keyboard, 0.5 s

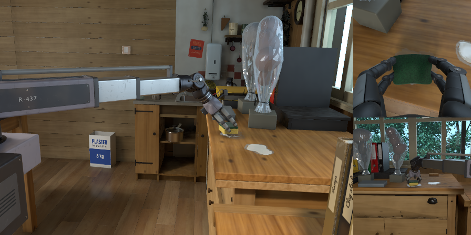R 236 330 1264, 65 75 12, 17 0 -98, 67, tips 18 -41 147, 18 42 147, -18 42 147, -18 -41 146. Camera 376, 1 23 97, 100 -2 0

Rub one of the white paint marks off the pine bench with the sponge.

> a48 f11 s17 k1 j4
